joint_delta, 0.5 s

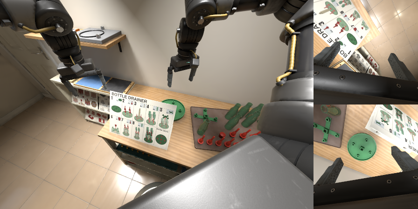R joints 136 39 -124 112 -75 31 157, 476 -312 390, 0 0 -100, 0 100 0, 110. L joints 125 4 -118 77 -74 39 159, 573 89 397, 0 0 -100, 0 100 0, 110. Torso joints 855. Base. Head -23 48. Camera 122 -33 700, 62 -27 -74, -40 -92 0

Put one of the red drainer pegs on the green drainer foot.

R498495502499501500504500 L500506501505500498500500 B508500455
